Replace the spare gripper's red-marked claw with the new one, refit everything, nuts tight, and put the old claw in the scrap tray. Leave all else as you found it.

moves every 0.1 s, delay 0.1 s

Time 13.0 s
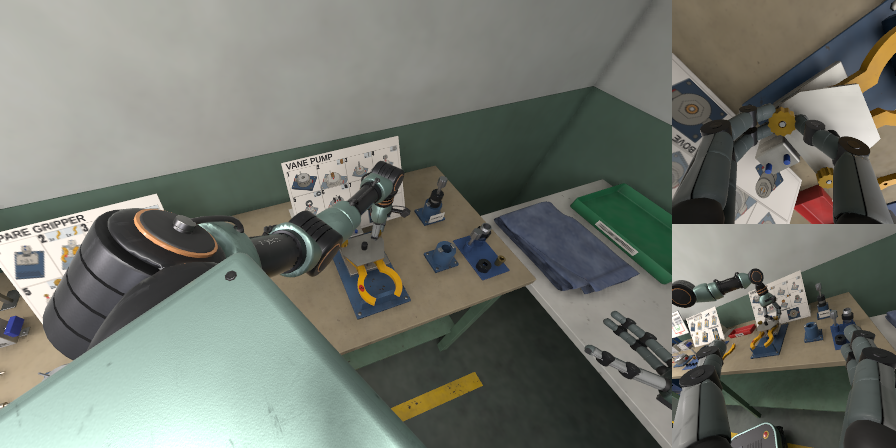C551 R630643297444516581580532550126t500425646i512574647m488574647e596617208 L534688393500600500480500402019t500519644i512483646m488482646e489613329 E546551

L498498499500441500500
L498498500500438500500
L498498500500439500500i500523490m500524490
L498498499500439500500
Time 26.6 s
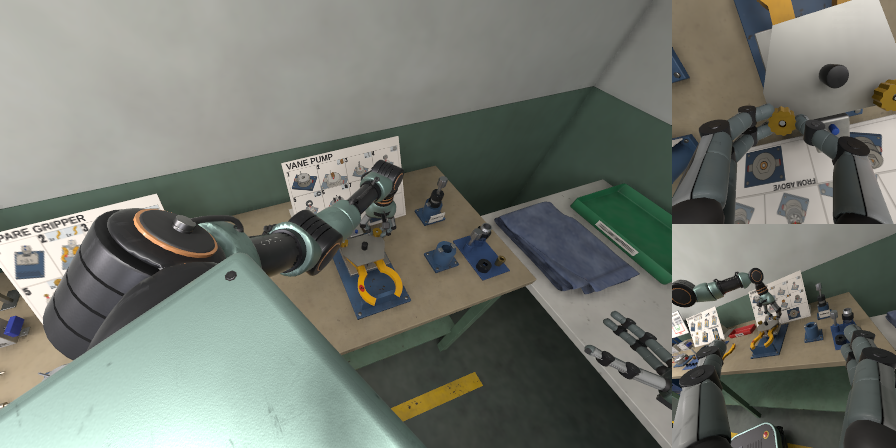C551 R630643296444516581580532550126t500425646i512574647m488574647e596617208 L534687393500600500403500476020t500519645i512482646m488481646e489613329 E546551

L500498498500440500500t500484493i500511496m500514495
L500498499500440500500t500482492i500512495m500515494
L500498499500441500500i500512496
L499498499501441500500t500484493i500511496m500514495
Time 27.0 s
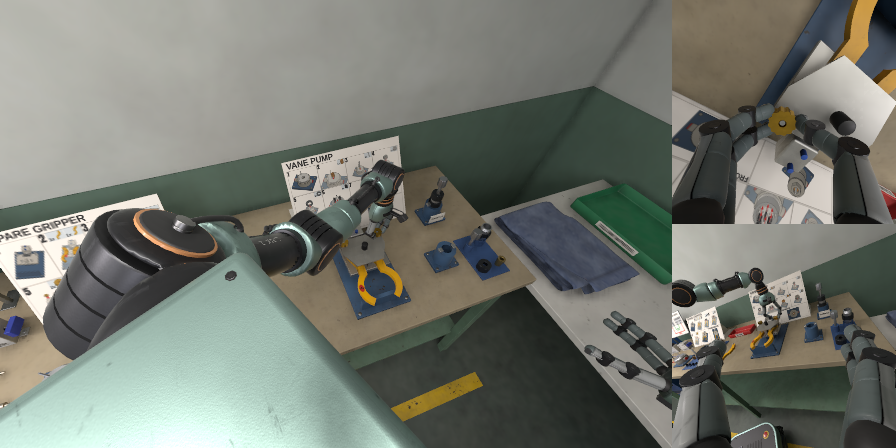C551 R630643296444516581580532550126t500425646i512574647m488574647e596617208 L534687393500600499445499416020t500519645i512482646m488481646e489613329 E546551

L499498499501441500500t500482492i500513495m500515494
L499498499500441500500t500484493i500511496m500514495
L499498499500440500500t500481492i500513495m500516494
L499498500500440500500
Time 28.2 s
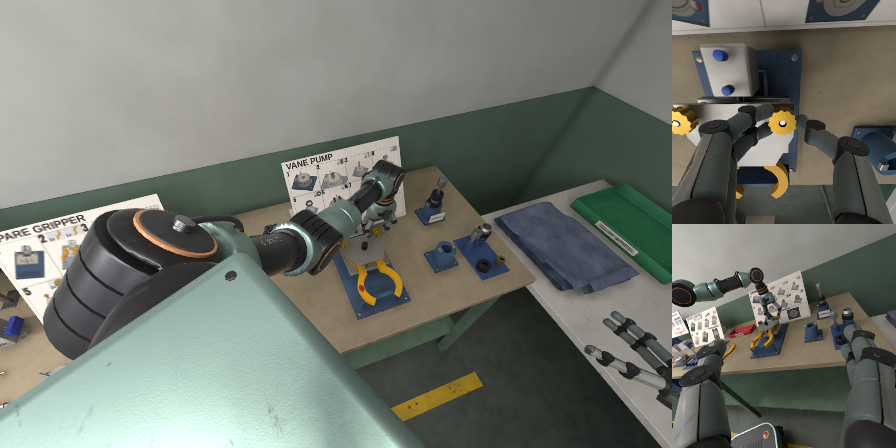C551 R630643296444516581580532550126t500425646i512574647m488574647e596617208 L535687393500600500588500547020t500519645i512482646m488482646e489613329 E546551

L498498499500481500500t500482493i500512496m500515495
Lt500485494i500510497m500513496
hold
Lt500486495i500509497m500512496
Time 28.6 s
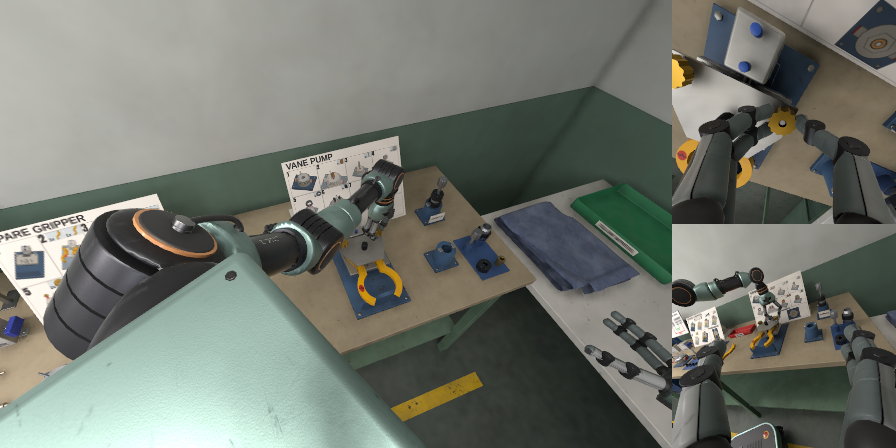C551 R630643296444516581580532550126t500425646i512574647m488574647e596617208 L535687393500600500573500568021t500519645i512481646m488481646e489613329 E546551

Lt500494498i500504499m500505499
Lt500501500i500499500m500499500
Lt500502500i500498500m500498500
L499499499500502500500t500503500i500497500m500497500
L499499499500519500500t500503500i500496500m500496500
L500499498500541500500t500505500i500495500m500494500
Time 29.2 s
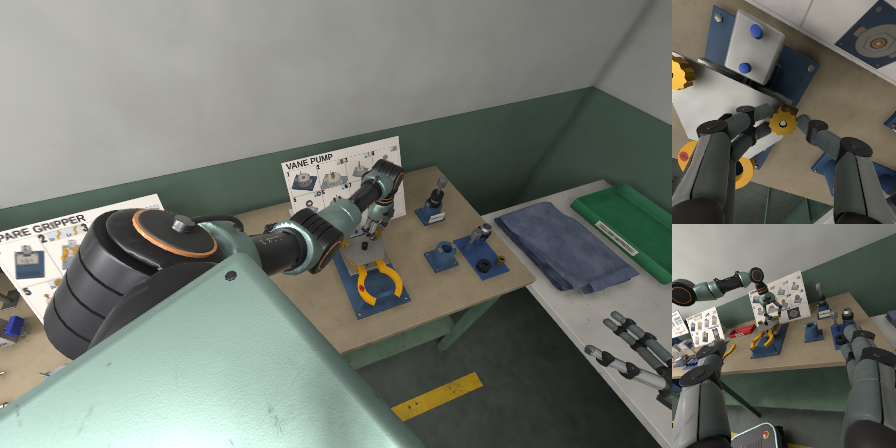C551 R630643296444516581580532550126t500425646i512574647m488574647e596617208 L535687394500600500575500566027t500523645i512479646m488479647e489612329 E546551

L500499498500556499500
L499499498500559499500i500497500
L499498498500559500500
L499498498500559500500
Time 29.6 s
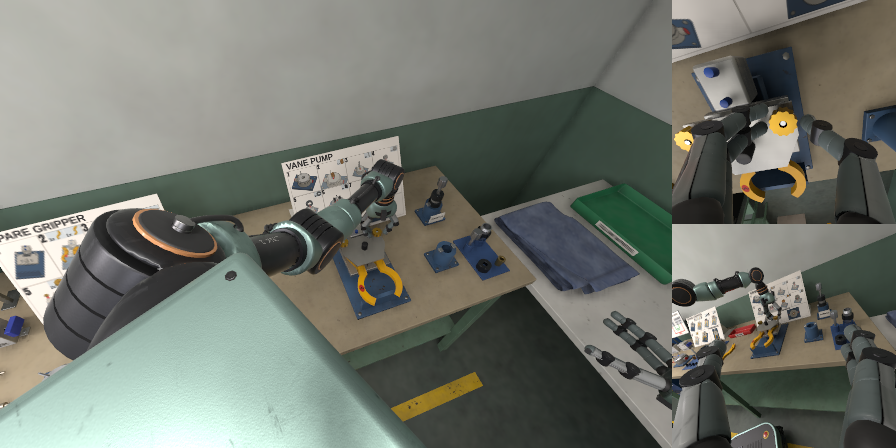C551 R630643296444516581580532550126t500425646i512574647m488574647e596617208 L535687393500600500600500494036t500527645i512475646m488474647e489613329 E546551

L499498498500558500500
L498499498500559500500
L499499498500560500500
L499499499500559499500
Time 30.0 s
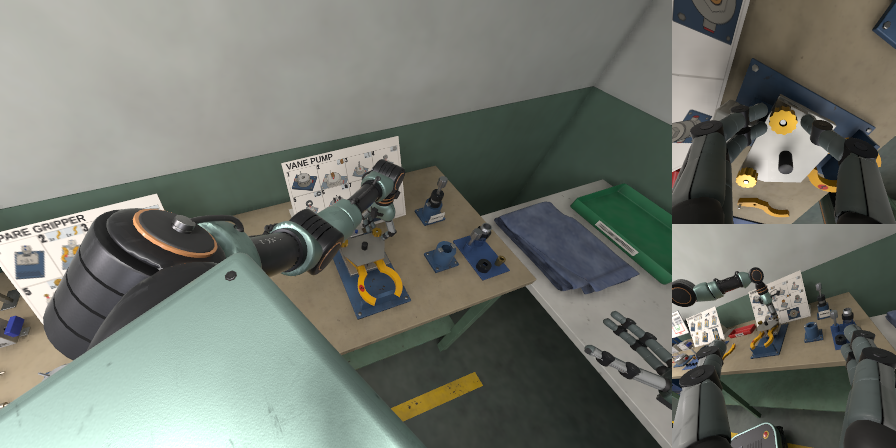C551 R630643296444516581580532550126t500425646i512574647m488574647e596617208 L535687393499600499554500416036t500527645i512474646m488473647e489613329 E546551

L498499499500559499500
L498499499500559500500
L498498499500558500500
L499498499500559500500
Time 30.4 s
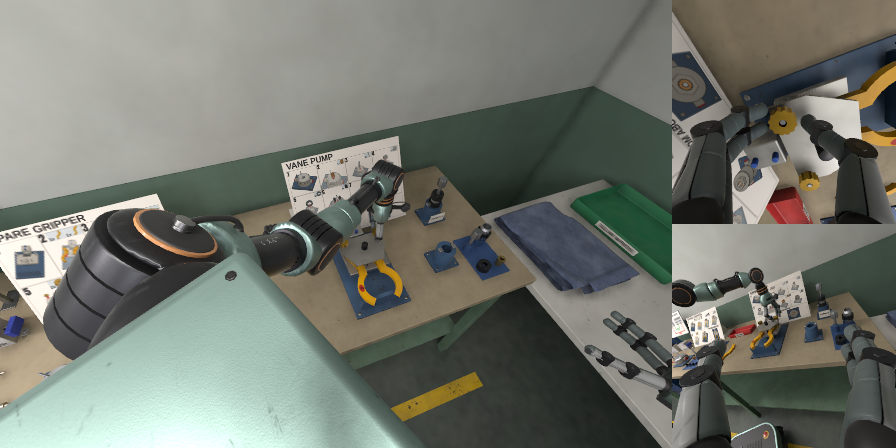C551 R630643296444516581580532550126t500425646i512574647m488574647e596617208 L534687393500600499473499404036t500527645i512474646m488473647e489613329 E546551

L498499499500559500500
L499499499500559500500
L498499499500559500500
L498499499500559500500
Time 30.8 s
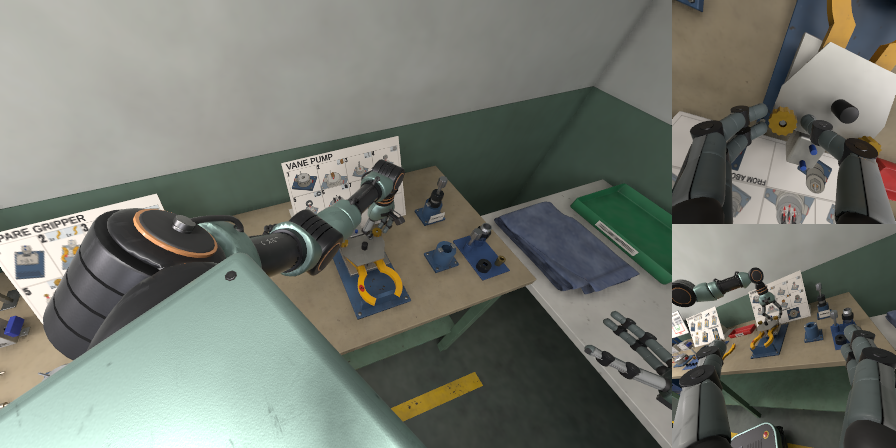C551 R630643296444516581580532550126t500425646i512574647m488574647e596617208 L534687393499600500415499447036t500527645i512474646m488473647e489613329 E546551

L498499500500559500500
L499498500500559500500
L500498500500559500500
L500498499500560500500
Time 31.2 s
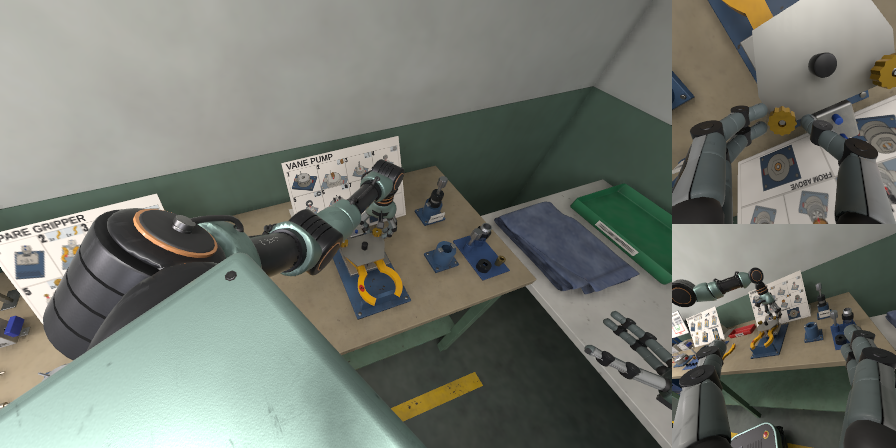C551 R630643296444516581580532550126t500425646i512574647m488574647e596617208 L534687393499600500407499538036t500527645i512474646m488473647e489613329 E546551

L499499499500559499500
L499499499500557500500
L499499499500541500500
hold
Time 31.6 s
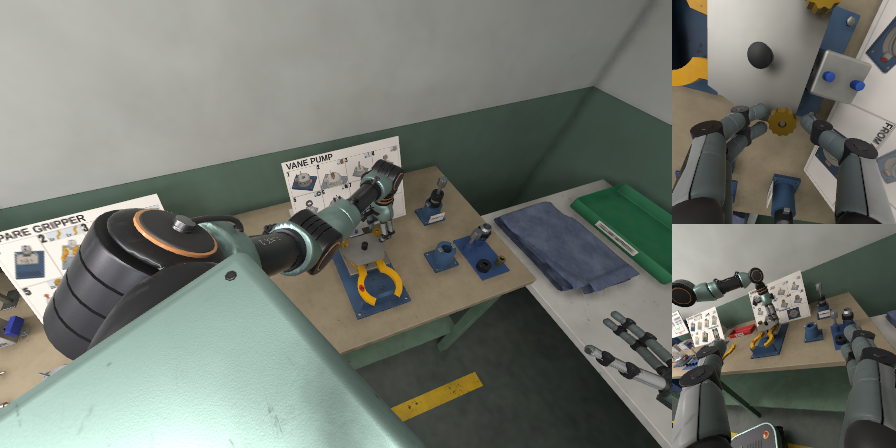C551 R630643296444516581580532550126t500425646i512574647m488574647e596617208 L534687393500600500458500591036t500527645i512474646m488473647e489613329 E546551

L499499499500504500500
hold
hold
Lt500498501i500501501m500503500
Lt500496501i500504501m500505500
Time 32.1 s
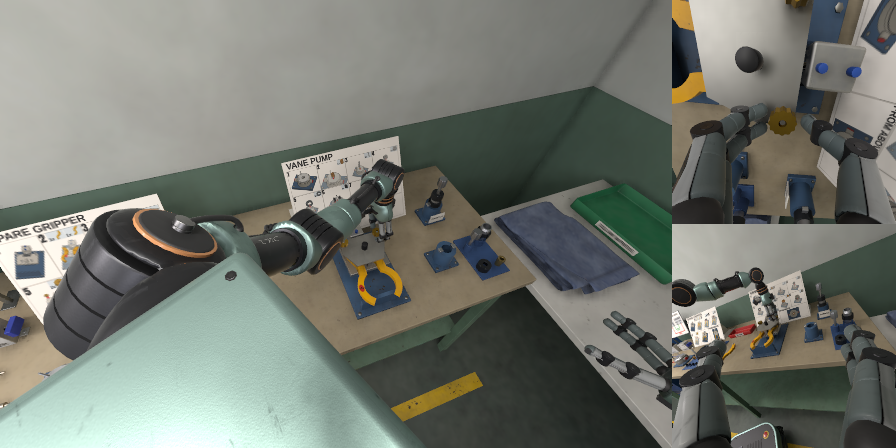C551 R630643296444516581580532550126t500425646i512574647m488574647e596617208 L534687394500600500462500592036t500527645i512474646m488473647e489613329 E546551

Lt500495500m500505500
Lt500494500i500505500m500505500
Lt500494500i500506500m500505500
L498498499500496500500t500491497i500507498m500507498
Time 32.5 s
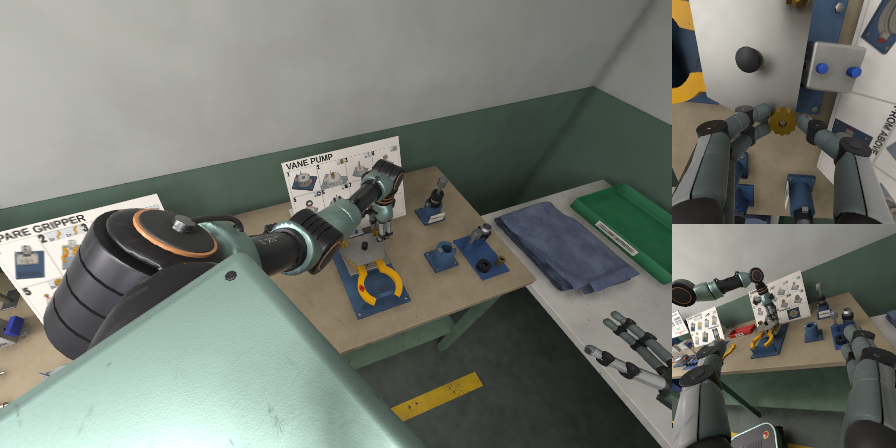C551 R630643296444516581580532550126t500425646i512574647m488574647e596617208 L534687394500600500462500592026t500522646i512478647m488479647e489613329 E546551

L498498498500476500500t500481492i500514495m500514495
L498499498500455500500t500477489i500517493m500517493
L499498498500444500500t500481492i500514495m500515495
L499498498501441500500i500514495
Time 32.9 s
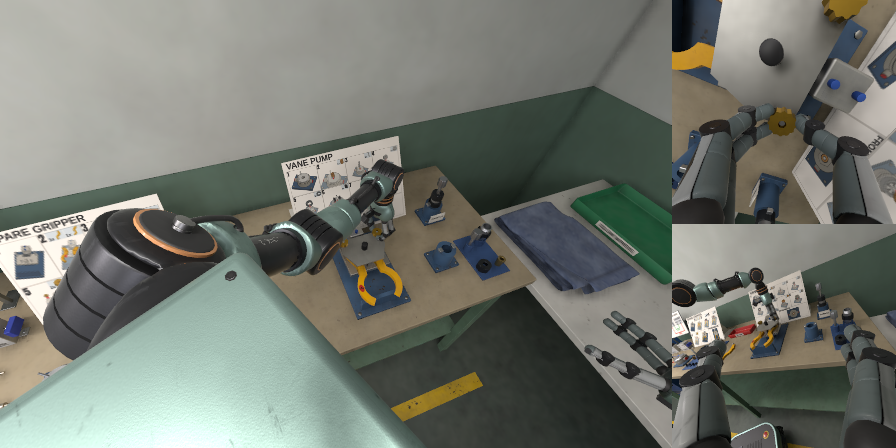C551 R630643296444516581580532550126t500425646i512574647m488574647e596617208 L534687393500600500427500568021t500519645i512481646m488481646e489613329 E546551

L499498498501441500500
L499498498500440500500
L499498499500441499500
L499498499500441500500
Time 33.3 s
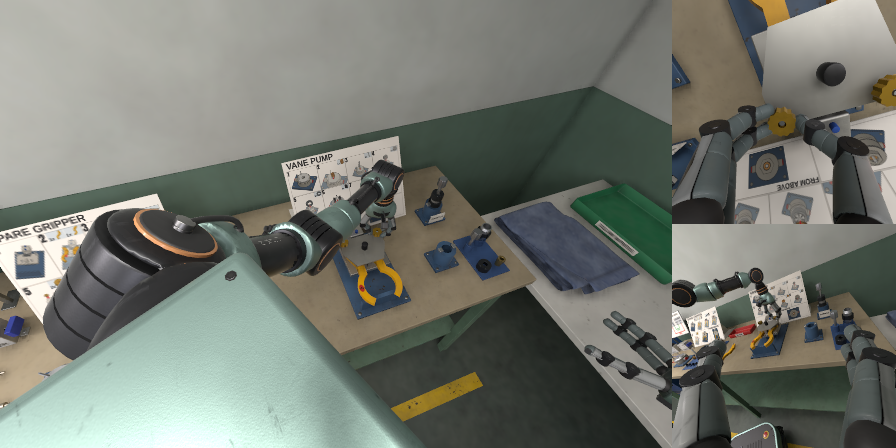C551 R630643296444516581580532550126t500425646i512574647m488574647e596617208 L534687393500600500402500481021t500519645i512481646m488481646e488613329 E546551

L499498499500440500500
L500498499500440500500t500483493m500514495
L499498499501441500500
L499498499500440500500
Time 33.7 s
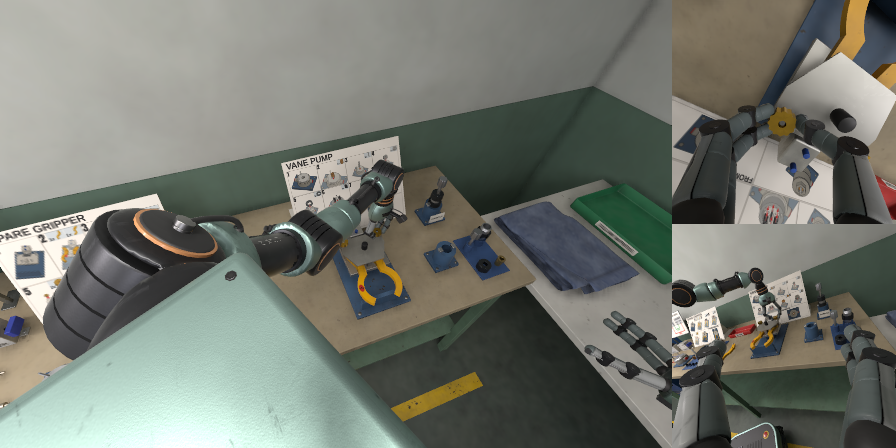C551 R630643297444516581580532550126t500425646i512574647m488574647e596617208 L534687393500600500449500414021t500519645i512481646m488481646e488613329 E546551

L499498499500441500500
L499498500500441500500
L499498499500440500500i500513496
L499498499500440500500
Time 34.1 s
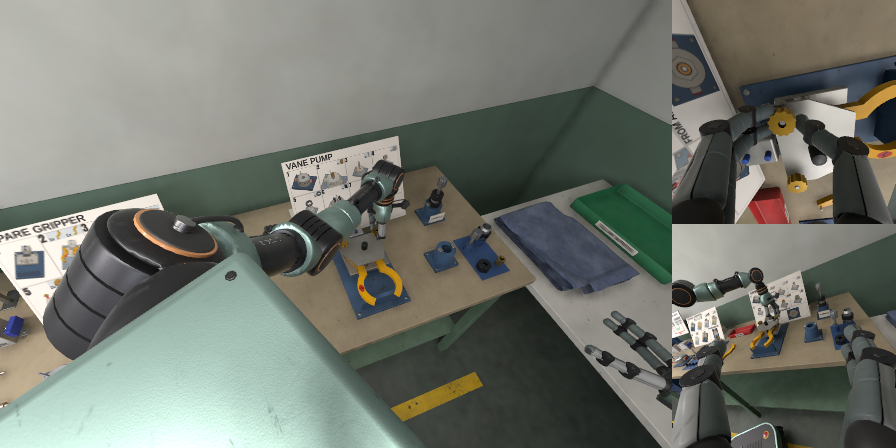C551 R630643296444516581580532550126t500425646i512574647m488574647e596617208 L534687393500600500520500402021t500519645i512481646m488481646e489613329 E546551

L499498499500440500500
L499499500500441500500
L499499499500442500500t500484494
L498498499500441500500m500513496
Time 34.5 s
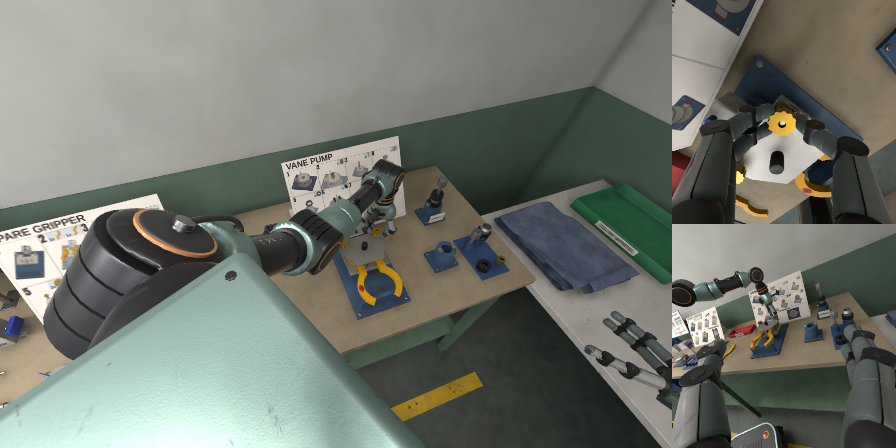C551 R630643296444516581580532550126t500425646i512574647m488574647e596617208 L535687393500600499592500460021t500519645i512481646m488481646e489613329 E546551

L498498499500441500500
L498498499500440500500i500512496
L498498499500442500500
L498496499500444500500
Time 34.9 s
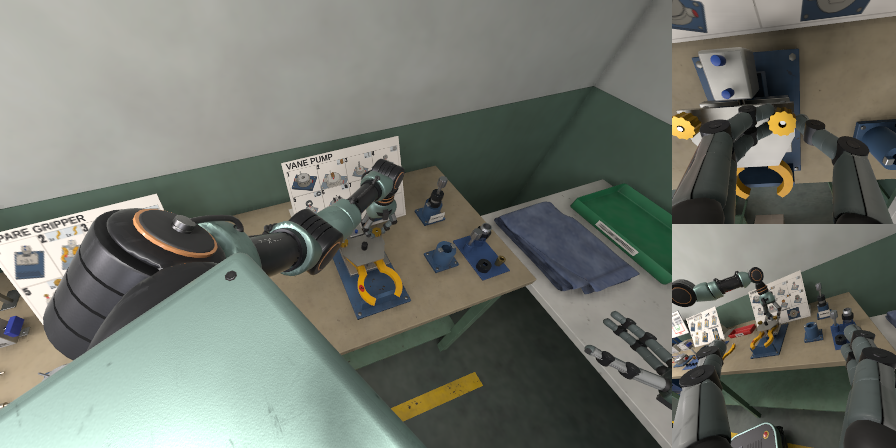C551 R630643296444516581580532550126t500425646i512574647m488574647e596617208 L535687393500600500595500532021t500519645i512481646m488481646e489613329 E546551

L499496499500464500500t500485494i500511496m500512496
L499496499500486500500
Lt500486495m500511496
L499497499
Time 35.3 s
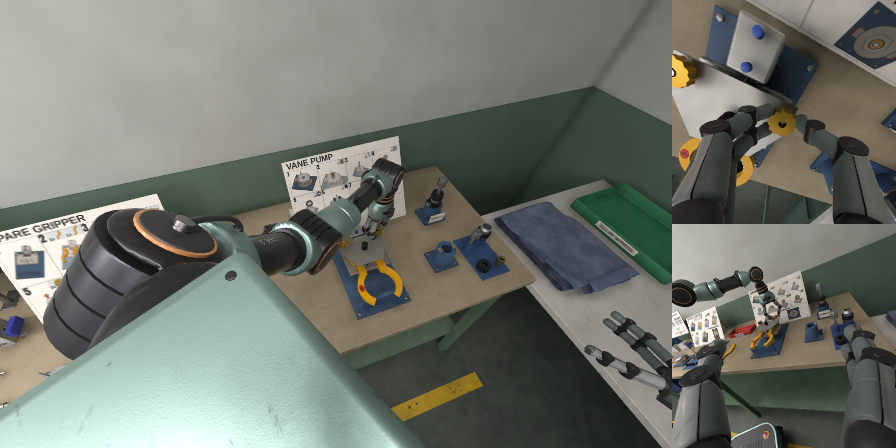C551 R630643296444516581580532550126t500425646i512574647m488574647e596617208 L535686393500600500573500568021t500519645i512481646m488481646e489613329 E546551

hold
hold
hold
L499496498
L499492498
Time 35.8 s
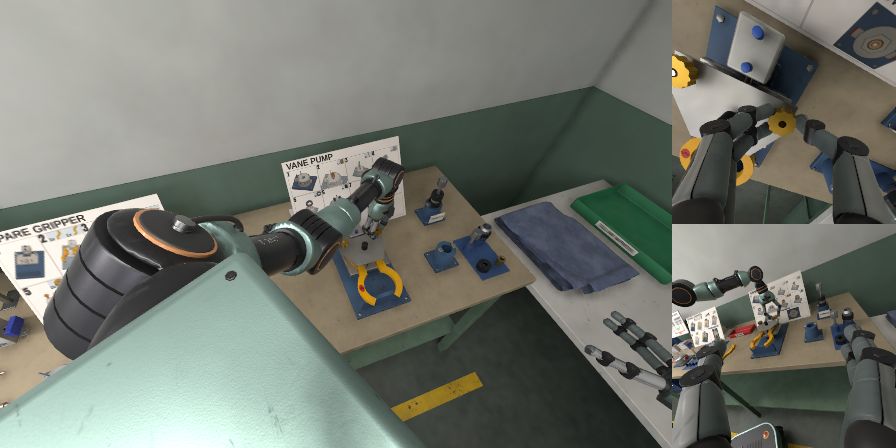C551 R630643296444516581580532550126t500425646i512574647m488574647e596617208 L535685393500600500573500568021t500520645i512481646m488481646e488613329 E546551

L498485498
L497480498501501500500i500510497
L490479494504505498500
L483482488507510496500
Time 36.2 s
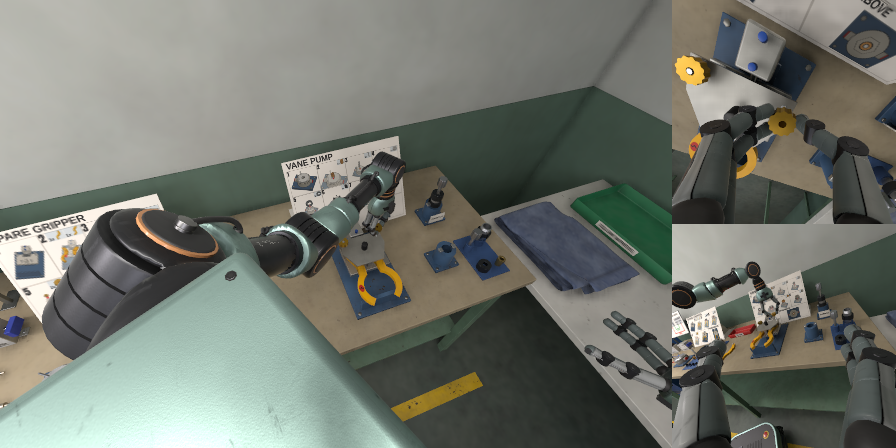C551 R630643296444516581580532550126t500425646i512574647m488574647e596617208 L533678393501600502575498566021t500520645i512481646m488481646e484616327 E546551

L472490481510516496500
L465495477512521496500
L459499473513524498500
L455500471514527500500t500487495
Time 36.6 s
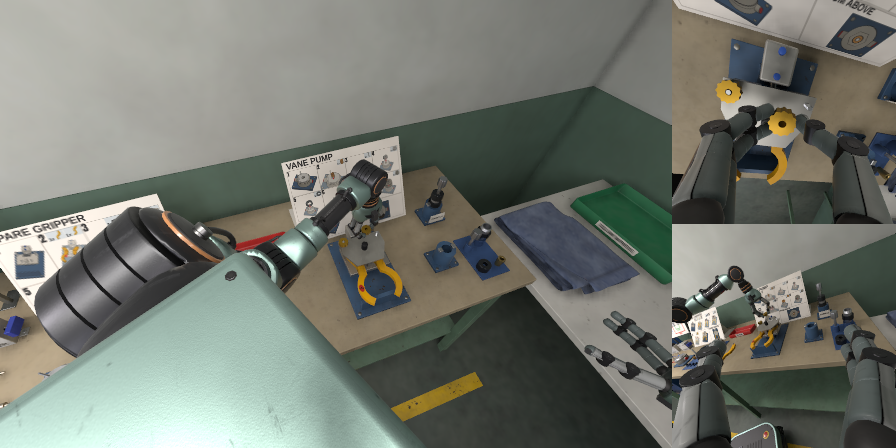C551 R630643296443515581580532550126t500425646i512574647m488574647e596617208 L523676386508599515588486546021t500520645i512481647m488481646e468625319 E546551

L453502469511529503500
L453506468503530507500
L456514471495528511500
L459526475489526512500
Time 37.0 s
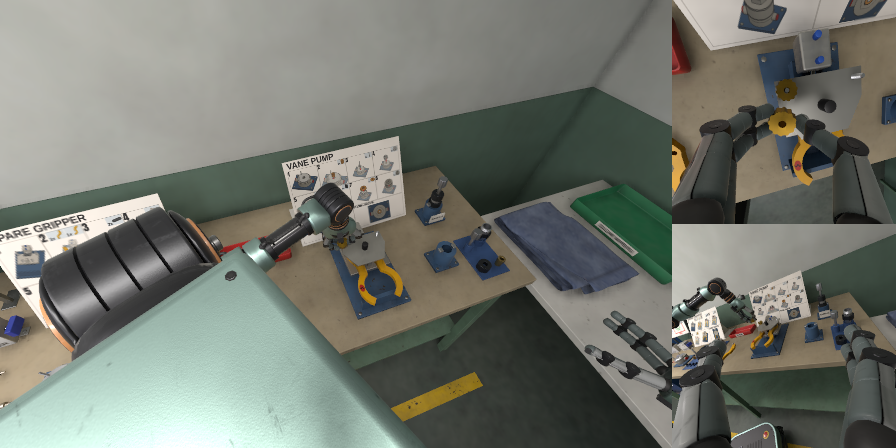C551 R631643297443516581580532550126t500425646i512574647m488574647e597617209 L502679372509598520600491501021t500520645i512481647m488481646e436625310 E546551

L466536480486522510500
L475541485487516507500
L484543489490510504500
L493540494495505502500
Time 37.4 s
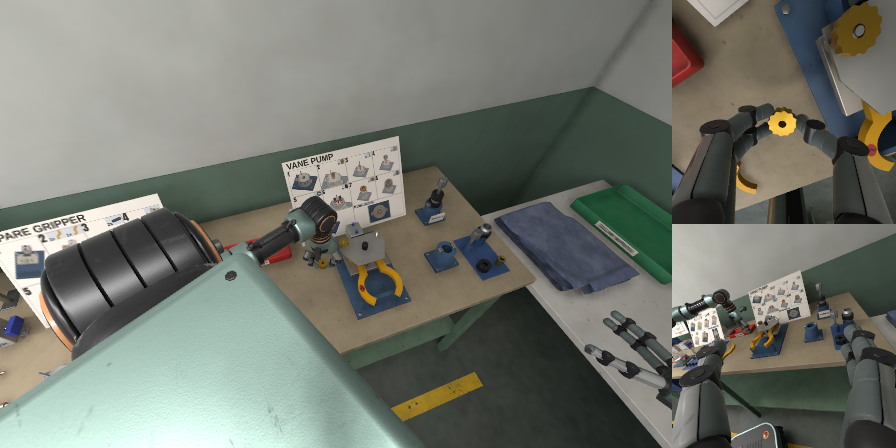C551 R631643297444516581580532550126t500425646i512574647m488574647e597617208 L490696365501600501597500477021t500520645i512481646m488481646e435626308 E546551

L498535497
L499529499
L499521500
L500513500
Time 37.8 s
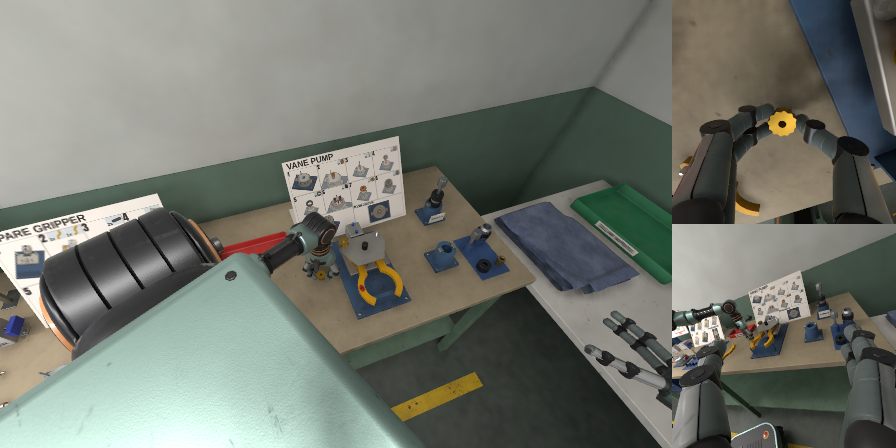C551 R630643297444516581580532550126t500425646i512574647m488574647e597617208 L490708365500600500597500475021t500520645i512481647m488481646e440628306 E546551

L500507499
hold
hold
Lt500489496i500508497m500509497
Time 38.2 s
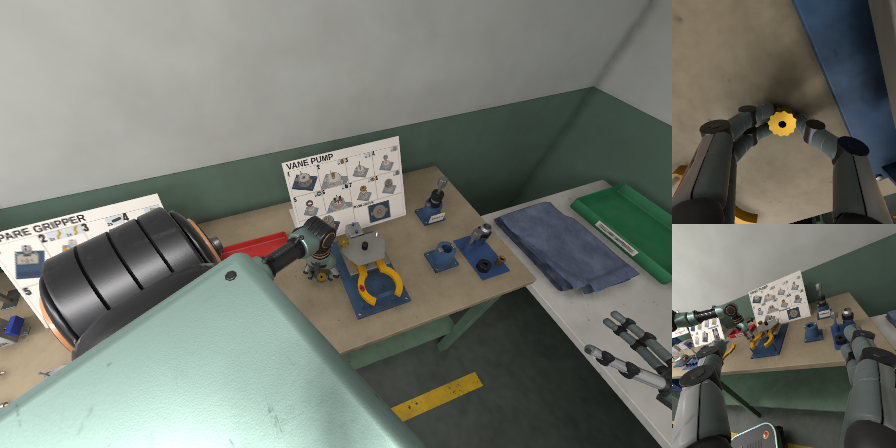C551 R630643297444516581580532550126t500425646i512574647m488574647e597617208 L490711365500600500597500475021t500520645i512481646m488481646e442629305 E546551

Lt500496499i500503499m500503499
Lt500501500i500499500m500499500
L499499499t500502500i500498500m500498500
L499495499t500503500i500497500m500497500
L499490499t500504500i500496500m500496500
L500480500500503500500t500506500i500494500m500494500
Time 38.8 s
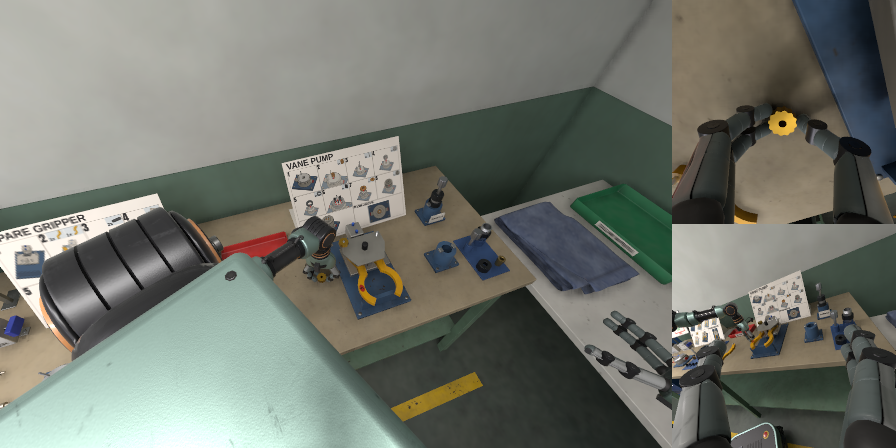C551 R630643297444516581580532550126t500425646i512574647m488574647e597617208 L490710365500600500597500475027t500523646i512478647m488478646e441629305 E546551

L501471502500508500500
L503463504500519500500m500497500
L505459505500530500500
L507457508500540500500
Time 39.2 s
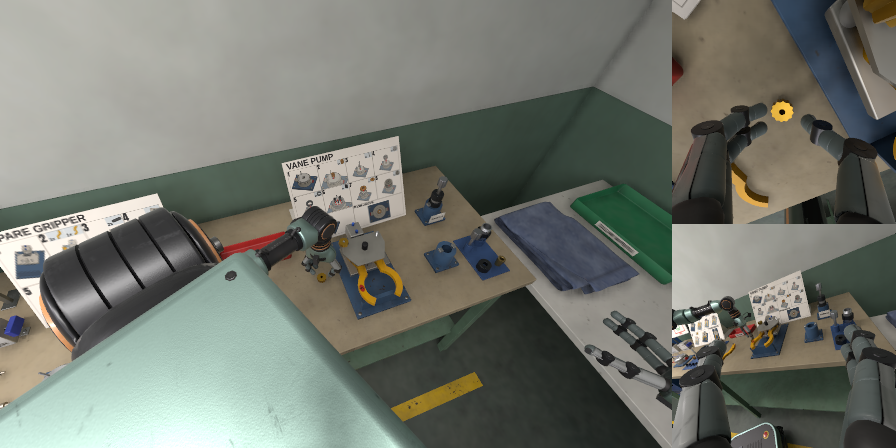C551 R631643297444516581580532550126t500425646i512574647m488574647e597617208 L491697366500600500591500458037t500528646i512473647m488473647e437626309 E546551

L508458509499545500500
L508467509499547500500
L508477509500548500500
L509488509500549500500
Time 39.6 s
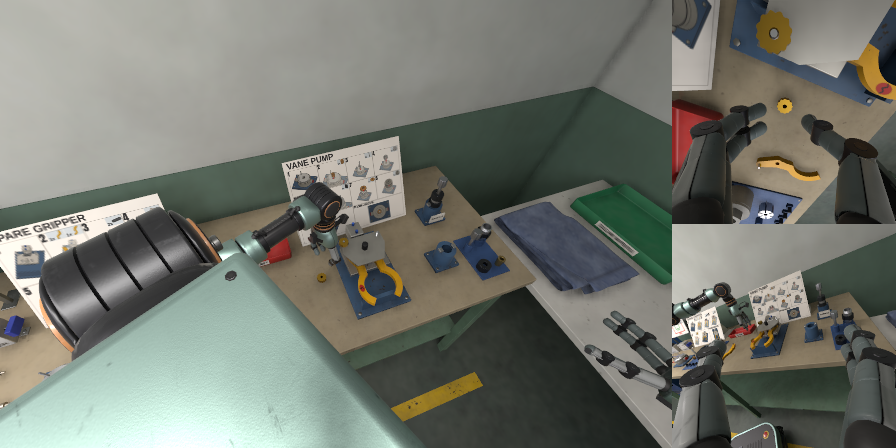C551 R631643297444516581580532550126t500425646i512574647m488574647e597617208 L494684369500600500555500417038t500528646i512473647m488473647e437623314 E546551

L508495509500548500500
L508498509500548500500
L508499509500548500500
L509500508500548500500
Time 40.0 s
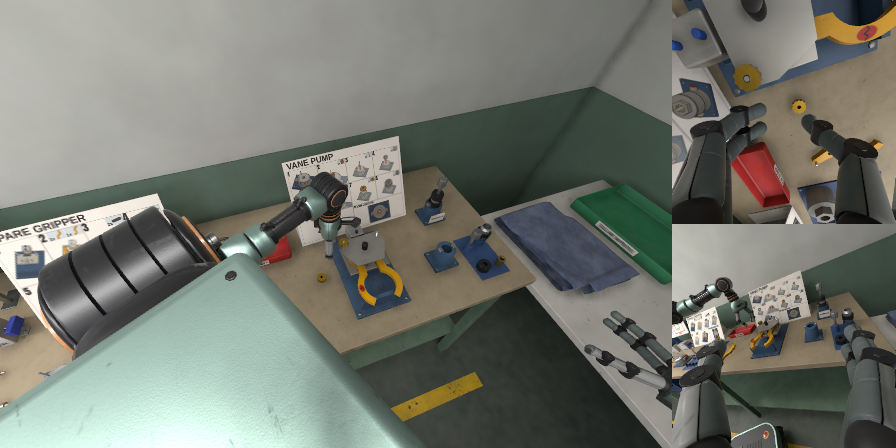C551 R630643297444516581580532550126t500425646i512574647m488574647e597617208 L497680373500600500488500401038t500528646i512473647m488473647e441624317 E546551

L508499509500548500500
L508499509500548500500
L508499509501548500500
L509499509501549500500
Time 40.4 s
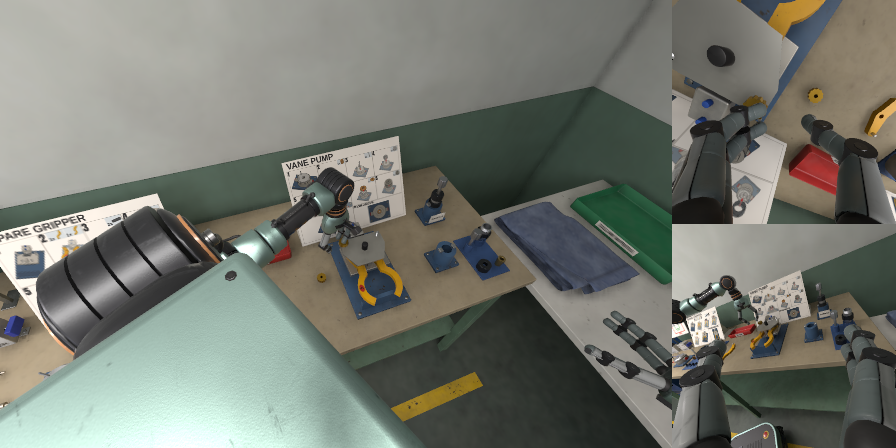C551 R630643297444516581580532550126t500425646i512574647m488574647e597617208 L502681378500600500423499437038t500528646i512473647m488473647e449624319 E546551

L509499508500548500500
L508499508500546500500
L507499508500543500500
L505501506500535500500
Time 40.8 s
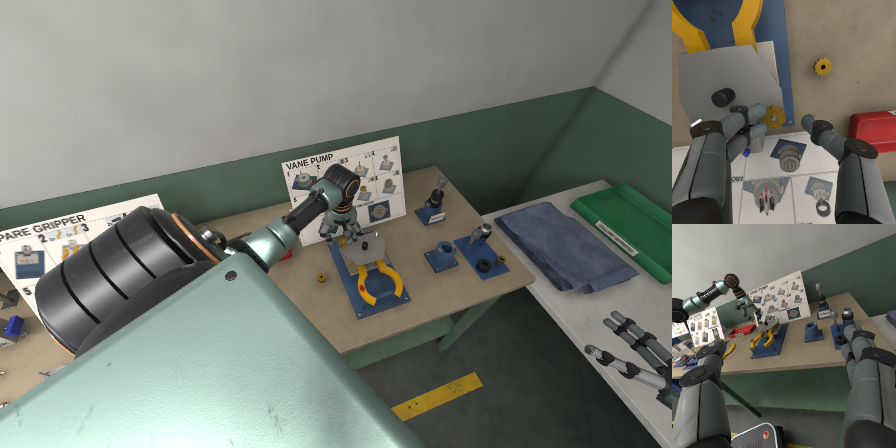C551 R630643297444516581580532550126t500425646i512574647m488574647e597617208 L505681382500600500400500498038t500528646i512473647m488473647e455624321 E546551

L504504504500526500500
L502510502501515500500
L500515500501506500500
L499514499
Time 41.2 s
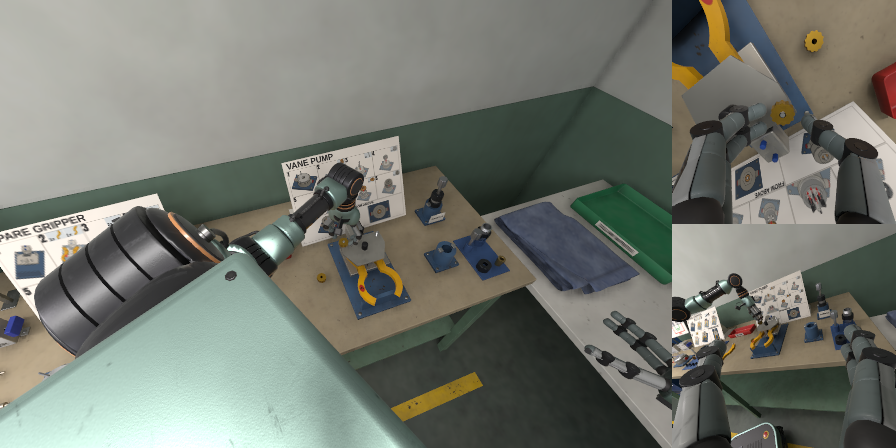C551 R630643297444516581580532550126t500425646i512574647m488574647e597617208 L507684384500600500405500530038t500528646i512473647m488473647e458624321 E546551

L499509499
L500504499
hold
hold
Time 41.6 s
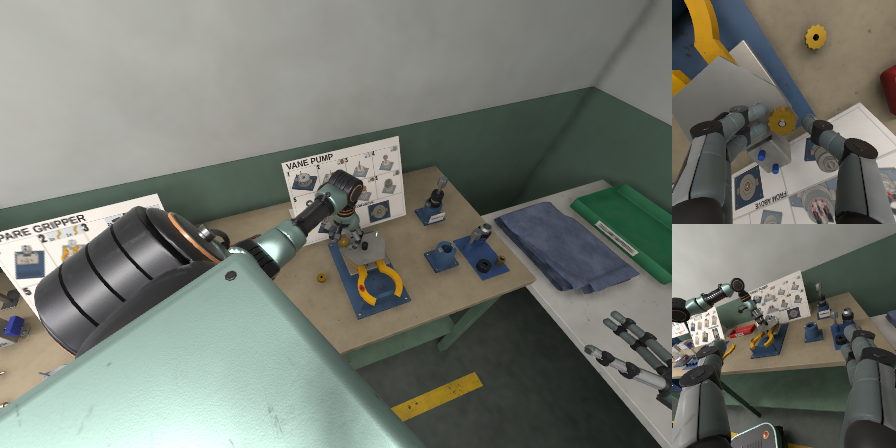C551 R630643297444516581580532550126t500425646i512574647m488574647e597617208 L507688384500600500405500531038t500528646i512473647m488473647e459625320 E546551

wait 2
L499500499t500491500i500509500m500508500
Lt500496499i500503499m500503499
L499500499t500484495i500512497m500512497
Lt500495500i500505500m500505500
